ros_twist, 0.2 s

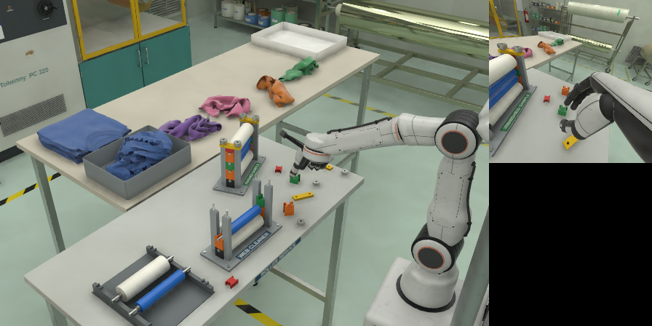R 587 -176 103, 44 -8 -89, 2 -100 10, 36, tips 22 37 177, 34 95 178, 9 95 178, -14 57 94, -30 55 85. Base. Camera -46 1205 1103, 44 -71 -54, -85 -53 0

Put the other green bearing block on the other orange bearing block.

twist: {linear: {x: -0.005, y: -0.136, z: -0.099}, angular: {x: -0.04, y: 0.01, z: 0.07}}
gripper: {position: 0.036}
thumb: {thumb_x: 0.000, thumb_y: 0.000, thumb_z: 0.000}
index: {index_x: 0.000, index_y: 0.000, index_z: 0.000}
middle: {middle_x: 0.000, middle_y: 0.000, middle_z: 0.000}
ring: {ring_x: 0.000, ring_y: 0.000, ring_z: 0.000}
little: {little_x: 0.000, little_y: 0.000, little_z: 0.000}
cmd_vel: {linear: {x: 0.000, y: 0.000}, angular: {z: 0.00}}
